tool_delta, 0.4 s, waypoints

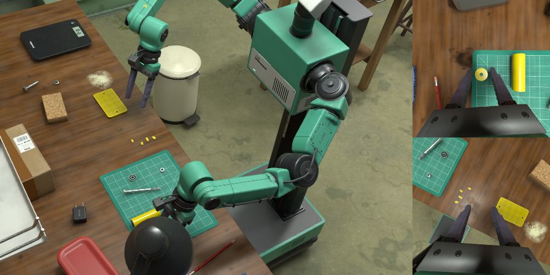R -121 1133 1128, -23 92 -31, -81 0 59, 49. L -14 1217 689, -34 91 -26, -60 0 80, 42. Camera 1236, 6 75 66, 100 -9 0

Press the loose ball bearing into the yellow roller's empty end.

R500500500 L498500502499501500500
